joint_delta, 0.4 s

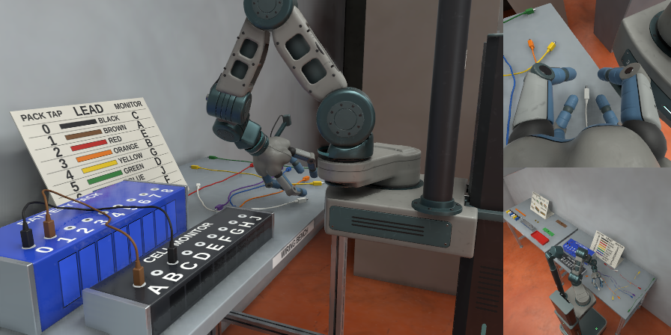R joints -68 54 28 137 50 44 -117, 284 -13 64, -39 -67 -63, -38 75 -54, 58, tips 0 -39 158, 38 0 157, 0 38 158, -39 0 158. Torso joints 593. Base. Camera -119 1043 360, 45 -87 -23, -89 -46 -1

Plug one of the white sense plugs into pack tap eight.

R500503505502494492506497t500505500i496500500m500495500r505500500 B500500500
